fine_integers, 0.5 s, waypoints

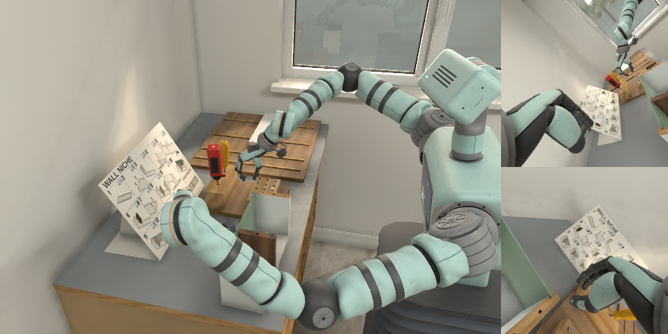R 589 -134 210, 2 0 -100, 98 19 2, 20, tips 13 23 105, 20 56 105, 5 55 105. L 618 269 356, 21 -36 -91, -45 79 -42, 0, tips 18 -37 67, 14 -40 105, 5 -37 63. Base. Camera 303 909 912, 22 -82 -52, -97 -25 -2
58871,-13398,21000,19978,24096,229,1984,1268,2315,10453,2032,5593,10540,533,5526,10531,61796,26945,35576,-7560,28604,-6319,0,1794,-3692,6741,1440,-4033,10466,472,-3675,6301,0,0,0

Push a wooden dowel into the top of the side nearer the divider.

60192,-29079,19879,18540,25350,68,1984,1259,2260,10437,2035,5587,10541,528,5502,10530,61805,26845,35601,-7565,28611,-6290,0,1791,-3688,6717,1428,-4003,10484,474,-3619,6353,1,18,1
